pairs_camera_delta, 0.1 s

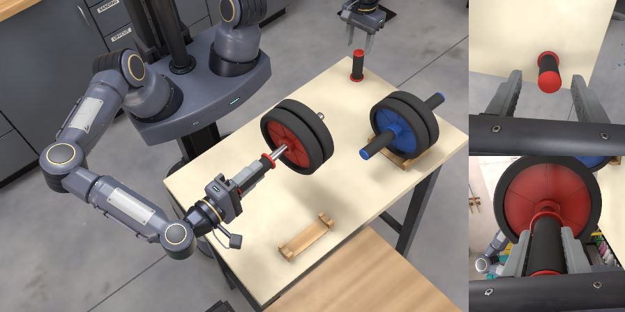R 49 34 977, 73 -61 31, 15 58 80, 30. L 353 -315 1276, 9 63 77, -67 -54 51, 53. Camera 1037, -15 -58 -80

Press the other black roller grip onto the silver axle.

R: position x=+0 y=-1 z=-1 rotation rx=+0.8 ry=+0.7 rz=-0.6 grip=-30 | L: position x=+7 y=-10 z=+10 rotation rx=+3.6 ry=+3.1 rz=-2.3
